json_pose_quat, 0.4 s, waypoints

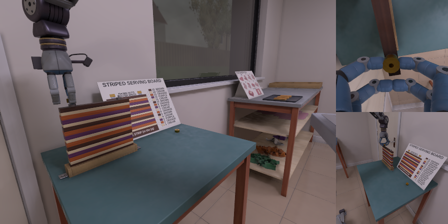R 879 69 1054, 0 0 -100, -90 44 0, 16, tips 20 -17 129, 18 16 129, -18 6 124, -18 -6 124. Base. Camera 385 331 1132, 48 -85 -23, -87 -49 -4
{"arm": {"position": [0.879, 0.069, 1.054], "rotation": [0.002, 0.530, -0.848, -0.002], "gripper": 0.016, "thumb": [0.020, -0.017, 0.129], "index": [0.018, 0.016, 0.129], "middle": [-0.018, 0.006, 0.124], "ring": [-0.018, -0.006, 0.124]}, "base": [0.000, 0.000, 0.000]}

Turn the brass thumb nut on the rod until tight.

{"arm": {"position": [0.889, 0.055, 1.055], "rotation": [0.004, 0.096, -0.995, -0.002], "gripper": 0.002, "thumb": [0.018, -0.002, 0.121], "index": [0.018, -0.007, 0.117], "middle": [-0.018, -0.005, 0.119], "ring": [-0.018, 0.005, 0.119]}}
